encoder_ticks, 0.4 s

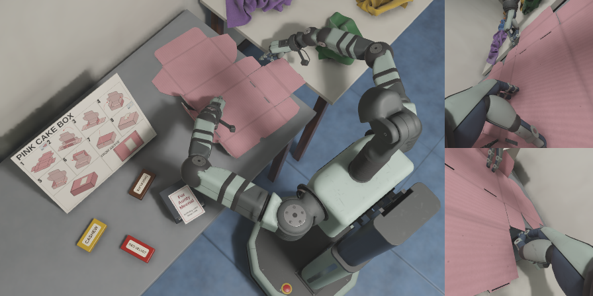R joints 82 41 65 56 13 -26 -99, 637 -260 -5, 12 13 -98, 70 70 17, 0, tips 28 65 79, 23 90 104, 4 34 54, -8 32 49. L joints 91 29 62 83 24 -2 -85, 566 66 10, 2 -3 -100, -61 79 -4, 81, tips 13 14 102, 18 -89 104, 2 -100 104, -10 -90 102. Torso joints 695. Base. Camera -32 560 1585, 28 -25 -93, -62 -79 2
2979,2513,2784,2690,2200,1753,920,0,28,65,79,23,90,104,4,34,54,-8,32,49,3080,2373,2755,2987,2317,2029,1075,81,13,14,102,18,-89,104,2,-100,104,-10,-90,102,695,0,0,2048

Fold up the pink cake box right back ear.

2961,2495,2783,2655,2188,1740,921,0,28,65,79,24,93,103,4,34,54,-8,32,49,3057,2363,2746,2963,2308,2022,1065,81,13,-3,107,19,-89,104,2,-95,105,-10,-90,102,694,0,0,2048
